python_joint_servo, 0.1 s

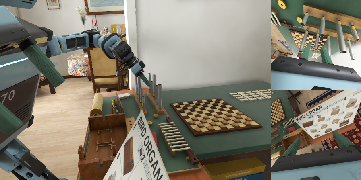R joints 130 74 -66 134 -83 95 -118, 401 -294 365, 49 11 -87, 3 -99 -11, 110. L joints 124 66 -105 119 -124 69 -106, 547 344 168, 56 12 -82, -21 98 0, 34. Torso joints 415. Base. Camera 561 -511 453, -8 93 -36, 100 7 -5
right.servo_j([2.274, 1.286, -1.145, 2.347, -1.447, 1.654, -2.052])
right.gripper.move(0.110)
left.servo_j([2.163, 1.146, -1.834, 2.075, -2.168, 1.204, -1.853])
left.gripper.move(0.034)
torso.move(0.415)
base.move(0.000, 0.000, 0.000)

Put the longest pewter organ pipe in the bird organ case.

left.servo_j([2.165, 1.146, -1.833, 2.075, -2.167, 1.211, -1.847])
